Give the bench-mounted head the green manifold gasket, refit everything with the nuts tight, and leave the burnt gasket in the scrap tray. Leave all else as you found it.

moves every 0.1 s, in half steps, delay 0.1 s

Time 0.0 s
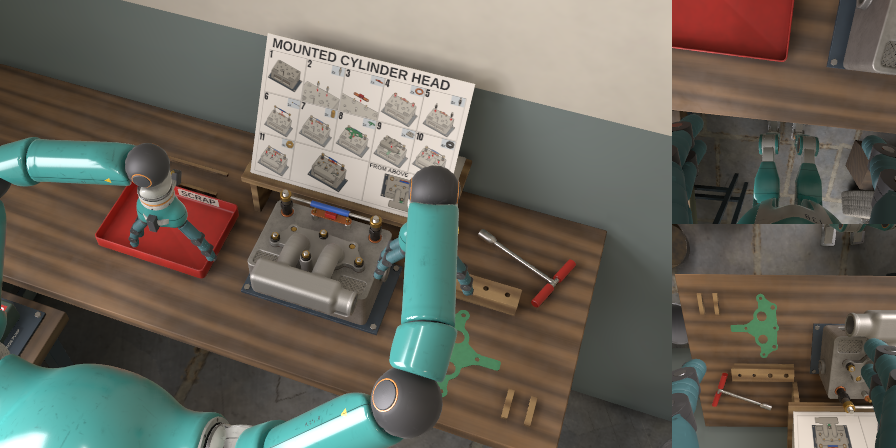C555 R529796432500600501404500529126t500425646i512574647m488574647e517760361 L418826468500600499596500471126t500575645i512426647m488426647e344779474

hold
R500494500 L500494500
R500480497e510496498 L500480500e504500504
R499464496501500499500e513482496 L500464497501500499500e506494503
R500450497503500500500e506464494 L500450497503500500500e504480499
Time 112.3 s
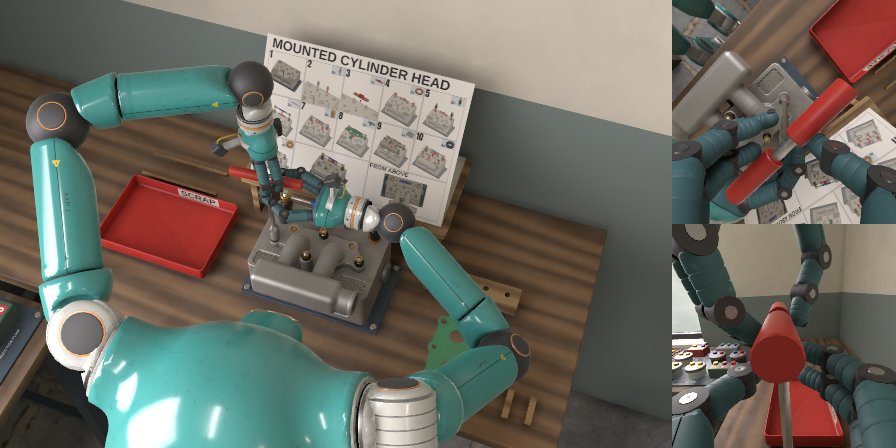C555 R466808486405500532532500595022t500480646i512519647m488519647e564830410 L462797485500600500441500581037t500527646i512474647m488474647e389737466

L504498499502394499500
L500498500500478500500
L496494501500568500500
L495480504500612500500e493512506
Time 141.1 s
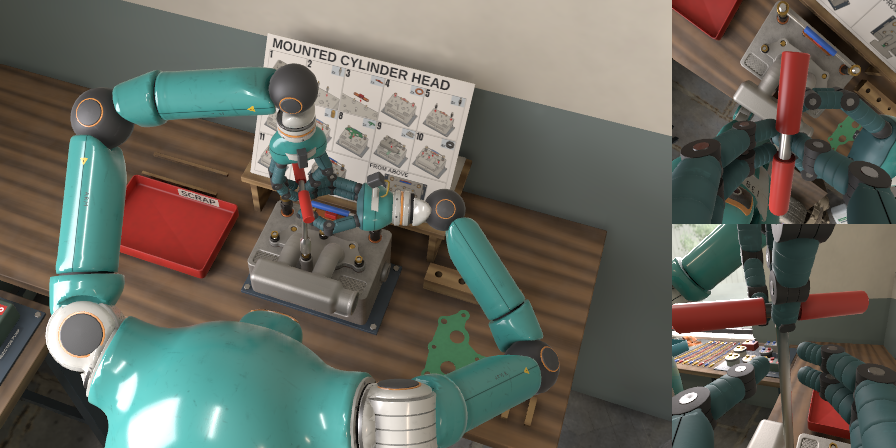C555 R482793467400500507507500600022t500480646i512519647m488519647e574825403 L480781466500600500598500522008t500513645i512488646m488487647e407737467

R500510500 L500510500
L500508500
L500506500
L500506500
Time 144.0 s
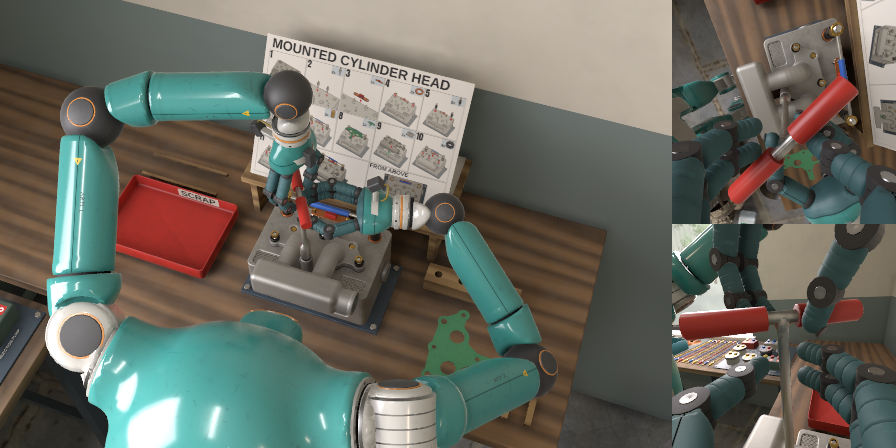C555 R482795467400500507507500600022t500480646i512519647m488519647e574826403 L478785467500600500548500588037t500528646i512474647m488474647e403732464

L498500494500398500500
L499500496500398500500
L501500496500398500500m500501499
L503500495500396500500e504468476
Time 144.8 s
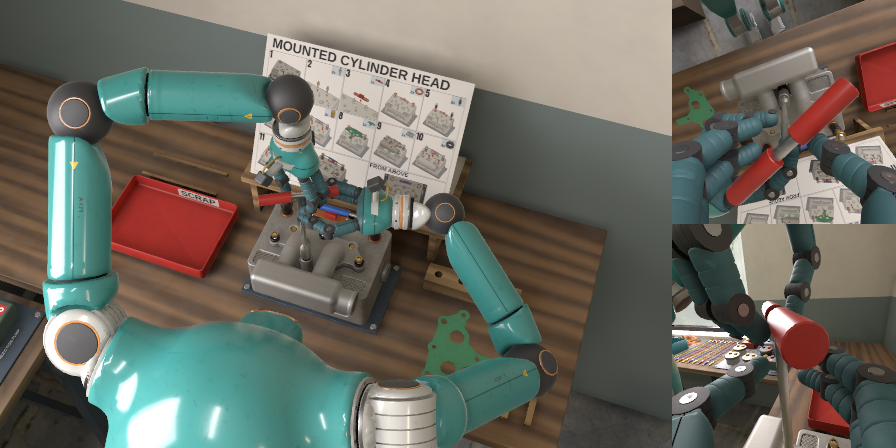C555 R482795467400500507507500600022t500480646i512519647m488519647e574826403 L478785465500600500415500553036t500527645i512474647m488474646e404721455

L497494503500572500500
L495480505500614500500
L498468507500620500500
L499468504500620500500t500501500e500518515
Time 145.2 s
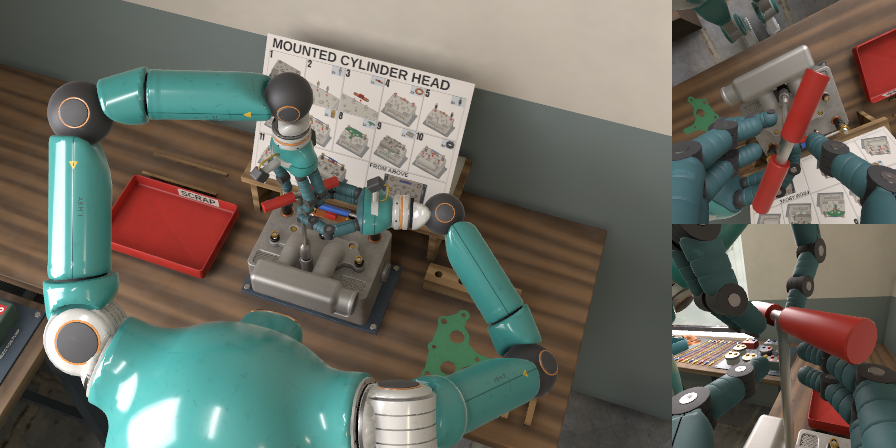C555 R482795467400500507507501600022t500480646i512519647m488519647e574826403 L478782466500600500452500588035t500527645i512474647m488474646e403726459

L499480504501622502500e504520515
L500490506501622502500e503524518
L502498508500622500500
L504500505498620501500
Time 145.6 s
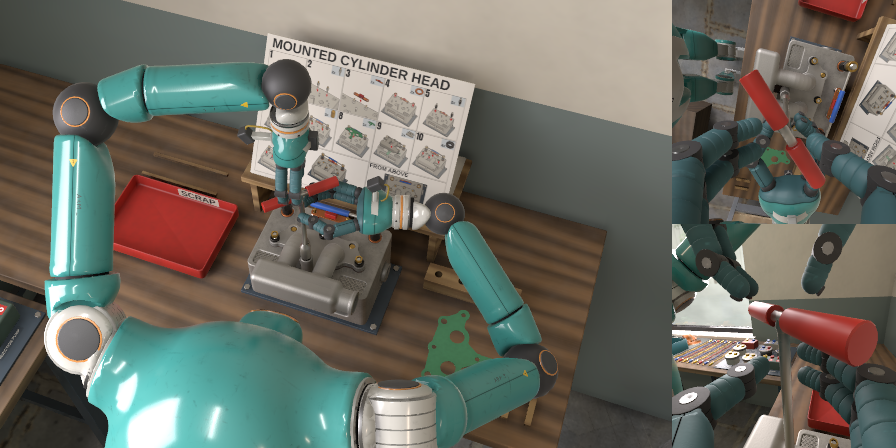C555 R482795467400500507507500600022t500480646i512519647m488519647e574825403 L478778467500600500538500592036t500527645i512474647m488474646e404731463

L505500505501622502500
L507500502501622502500
L506500500500622500500e510524514
L504500501500620500500
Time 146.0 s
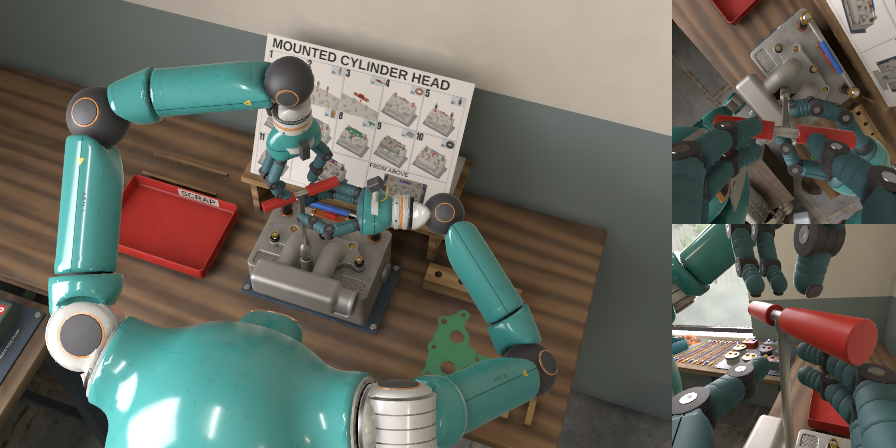C555 R482795467400500507507500600022t500480646i512519647m488519647e574825403 L479778467500600500596500527036t500528645i512474647m488474646e406737467

L504500501500620500500
L506502498501622502500
L505504496501614502500e511520509
L503526497500572500500e499504502
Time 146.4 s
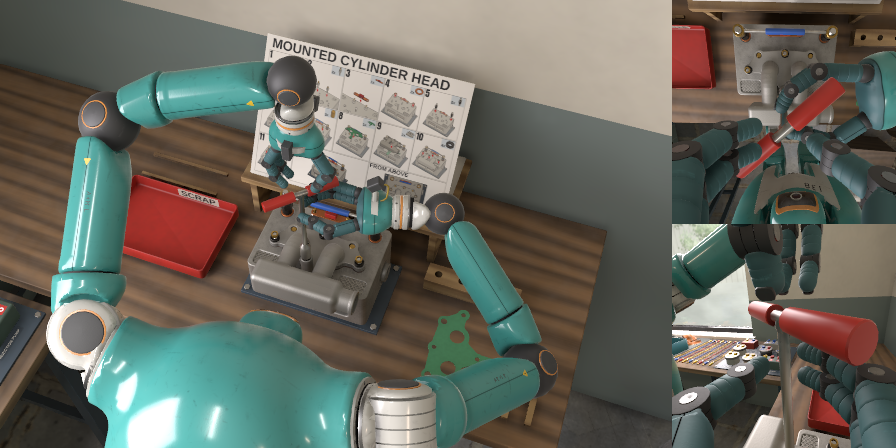C555 R482795467400500507507500600022t500480646i512519647m488519647e574826403 L480778467500600500582500442036t500528645i512474647m488474646e409742469

L500546500500518500500e486502502
L498534501500454500500e487494497
L497514503500404500500
L495500504499382498500
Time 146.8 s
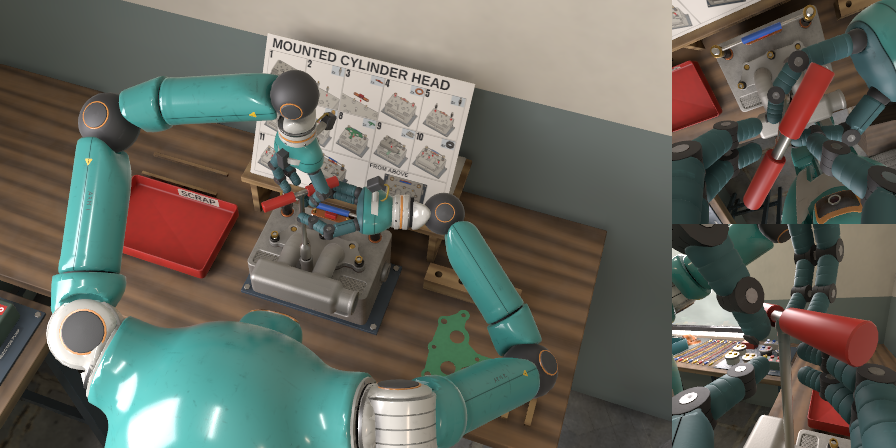C555 R482795467400500507507500600022t500480646i512519647m488519647e574825403 L480785467500600500584501445036t500528645i512474647m488474646e407741469

L494500502499380498500
L494500500500380500500
L493500498500380500500e491468482
L495500497500380500500m500500501
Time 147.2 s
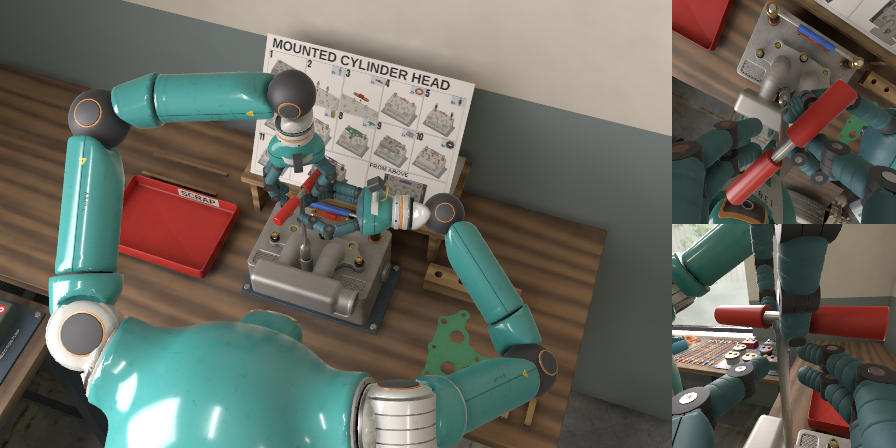C555 R482795467400500507507500600022t500480646i512519647m488519647e574825403 L479785467500600500595500531037t500528645i512474647m488474646e404735466

L495498495500380500500t500499501
L496498495502380499500
L498500494502378499500
L498500494499378498500t500499500e499464473
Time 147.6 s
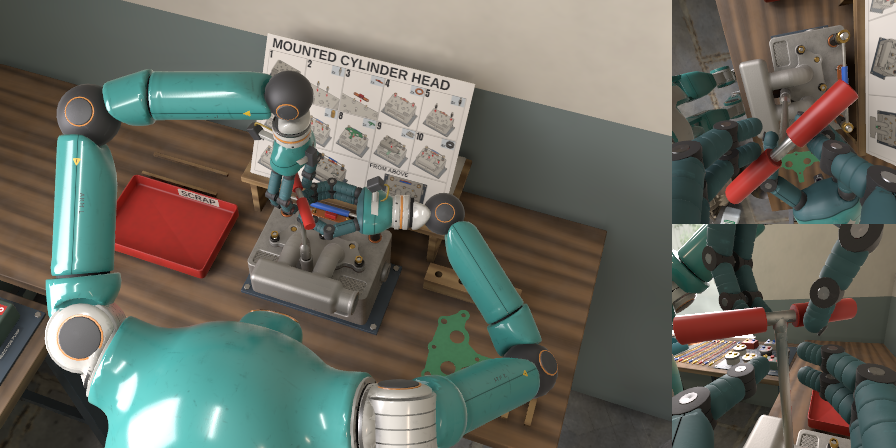C555 R482795467400500507507500600022t500480646i512519647m488519647e574825403 L478785466500600500525500597037t500527646i512474647m488473647e403729462

L498500494499378498500
L500498494500378500500
L502500493500378500500t500499499m500501499
L505500496500380500500
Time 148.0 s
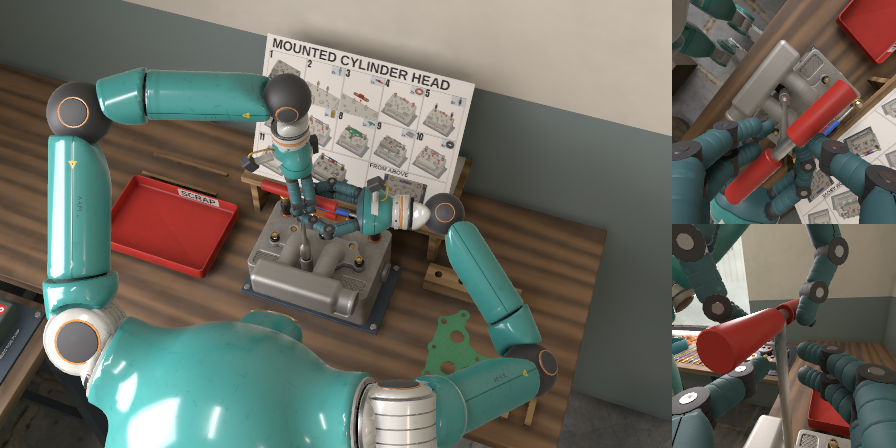C555 R482795467400500507507500600022t500480646i512519647m488519647e574825403 L478785465500600500448500586037t500527646i512474647m488473647e404722456

L505500496500388500500
L503500497500430500500
L502500499500472500500m500501500
hold
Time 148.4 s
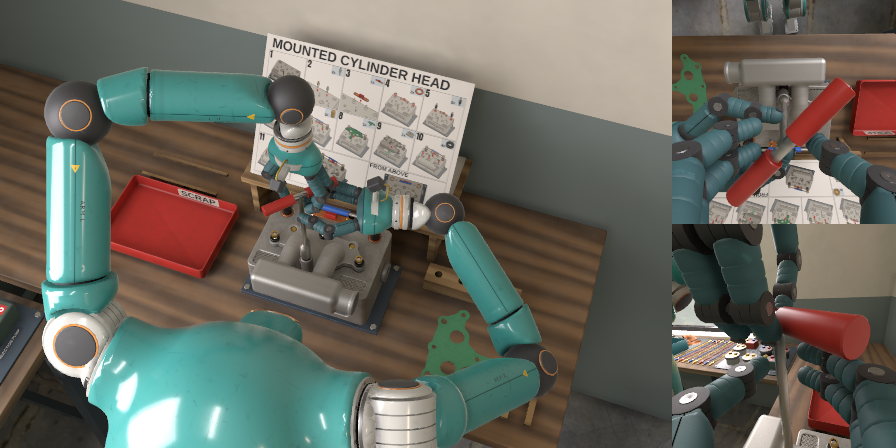C555 R482795467400500507507500600022t500480646i512519647m488519647e574825403 L479785465500600500407500537036t500527645i512474647m488474646e405718452

Lt500501500
hold
hold
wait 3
L496498501500550500500
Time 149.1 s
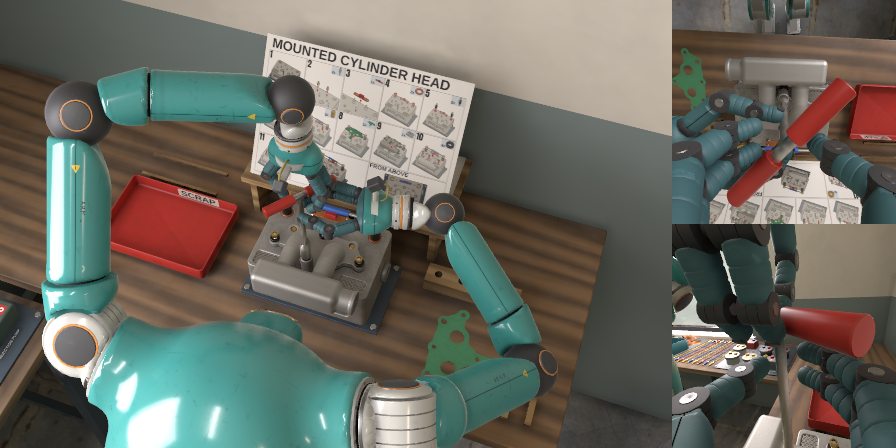C555 R482795467400500507507500600022t500480646i512519647m488519647e574825403 L479785465500600500407500536036t500528645i512474647m488474646e405719452

L494494502500600500500e487520520
L495482504500620500500
L497468505500620500500
L500470506500620500500
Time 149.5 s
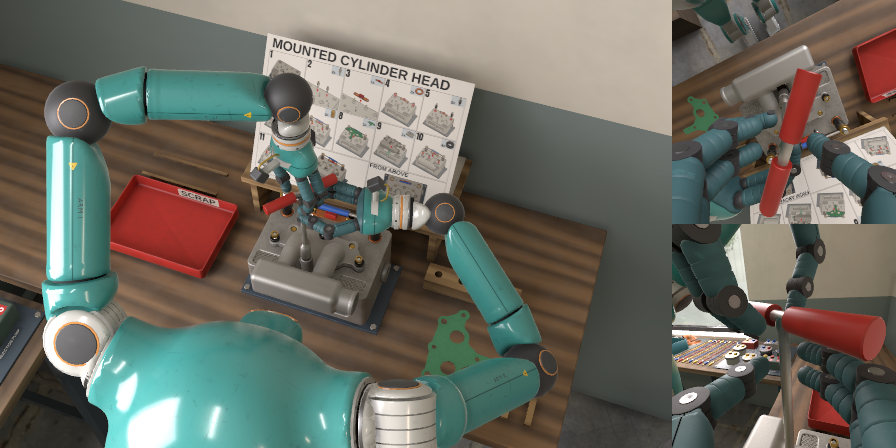C555 R482795467400500507507500600022t500480646i512519647m488519647e574825403 L478782465500600500452500588036t500528645i512474647m488474646e403723457

L500480506500622500500
L500490506501622502500e505524519
L502496506501620502500e507522517
Re504496501 L505500505500620500500
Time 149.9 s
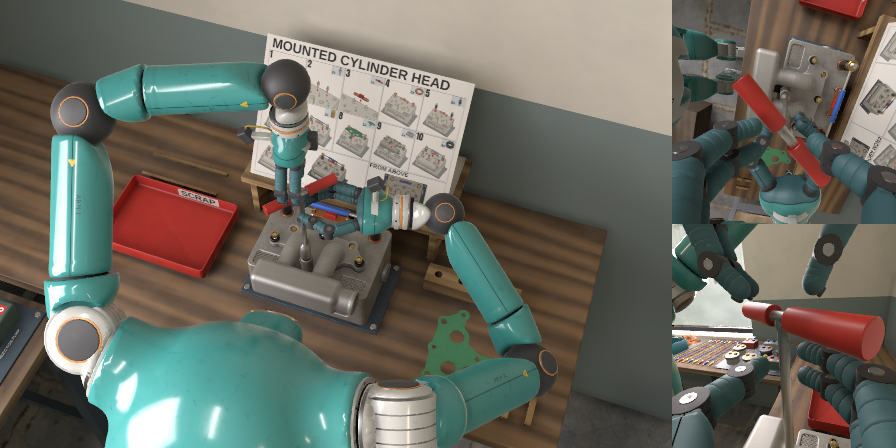C555 R482795467400500507507500600022t500480646i512519647m488519647e574825403 L478778467500600500539500592036t500528645i512474647m488474646e404729461

L505502505500620500500
L505498503500620500500
L505502503501620502500
L506500500501620502500
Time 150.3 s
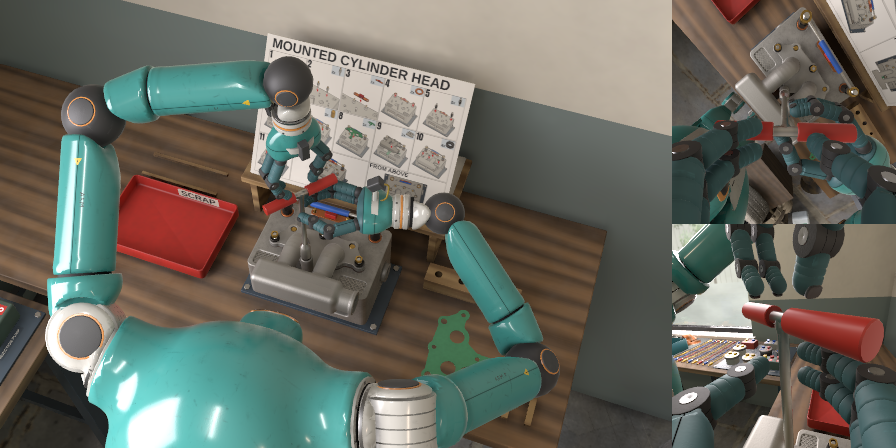C555 R482795467400500507507500600022t500480646i512519647m488519647e574825403 L479778467500600500596500527036t500528645i512474647m488474646e406736466

L506500498500620500500
L506500498500622500500e511522511
L505504496501614502500
L503526497500570500500e499508504
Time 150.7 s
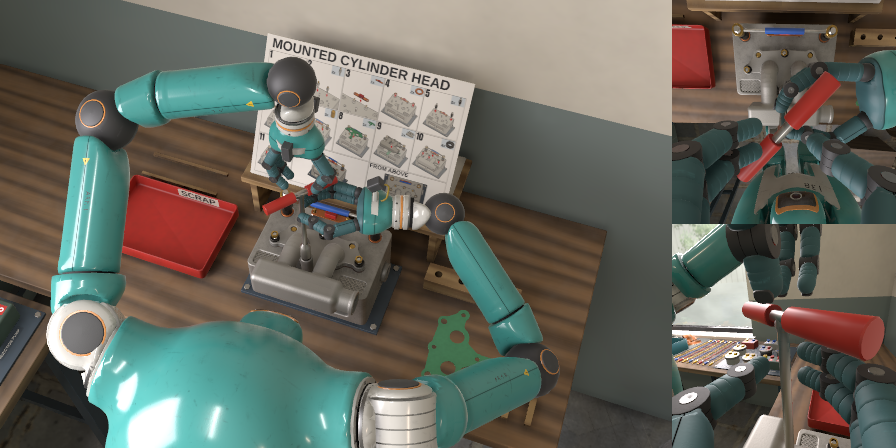C555 R482795467400500507507500600022t500480646i512519647m488519647e574825403 L480778467500600500582500442036t500528645i512474647m488474646e408741469

L500548500498518501500e488504503
L497534503500454500500m500499500e487492497
L495512504500406500500e489480491
L494500502500384500500e490474486
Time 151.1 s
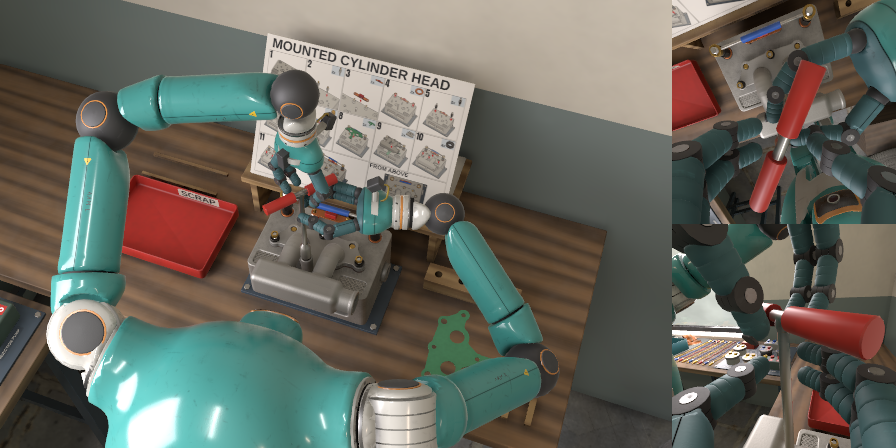C555 R482795467400500507507501600022t500480646i512519647m488519647e574825403 L480785467500600500584500445036t500528645i512474647m488474646e406739468

L496498499502380499500
L494500500502378499500
L494502500499380498500t500499500m500501500
L495500497499380498500e492468479
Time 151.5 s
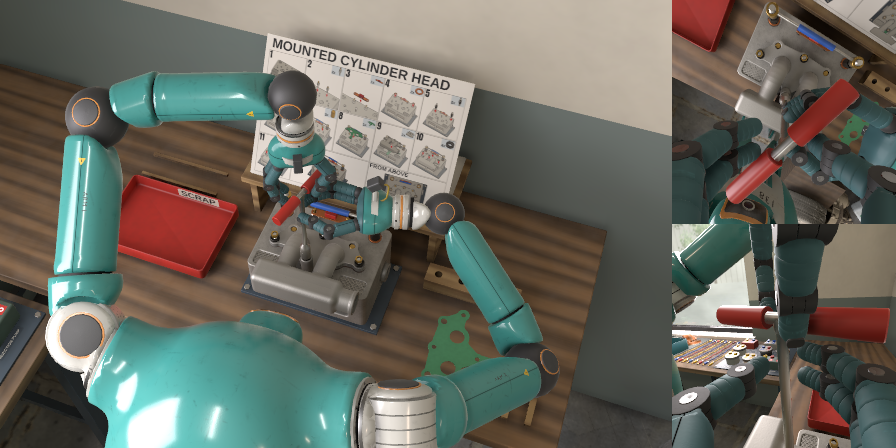C555 R482795467400500507507500600022t500480646i512519647m488519647e574825403 L479785467500600500595500531037t500528645i512474647m488473647e404734465

L496500495500384500500
L496498495500384500500e496478485
L496500495500380500500
L498500494500378500500
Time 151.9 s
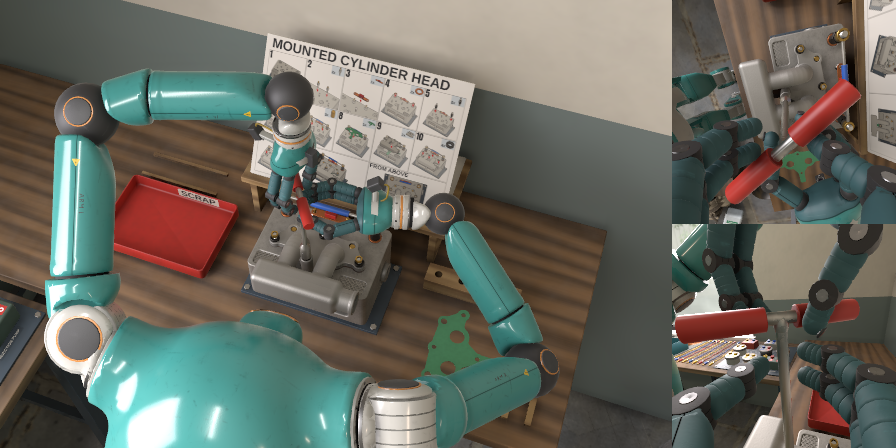C555 R482795467400500507507500600022t500480646i512519647m488519647e574825403 L478785466500600500526500597037t500528645i512474647m488473647e403728461

L500500494500380500500m500502500
L502500493500380500500
L503500495502378499500t500499500
L503500497502378499500e505464465
